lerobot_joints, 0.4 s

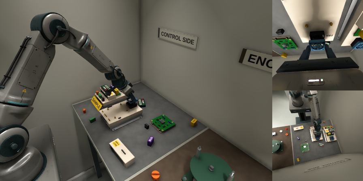R joints -33 39 -12 104 -13 11 34, 628 216 104, 47 3 -88, -8 100 0, 51. Torso joints 590. Camera 246 -512 670, 42 74 -53, 86 -50 -2
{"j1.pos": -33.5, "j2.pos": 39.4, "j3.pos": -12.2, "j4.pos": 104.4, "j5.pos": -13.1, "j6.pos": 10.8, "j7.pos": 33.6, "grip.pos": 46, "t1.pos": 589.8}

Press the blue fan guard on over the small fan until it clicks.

{"j1.pos": -35.2, "j2.pos": 39.5, "j3.pos": -13.7, "j4.pos": 105.1, "j5.pos": -12.6, "j6.pos": 10.4, "j7.pos": 35.2, "grip.pos": 37, "t1.pos": 589.8}
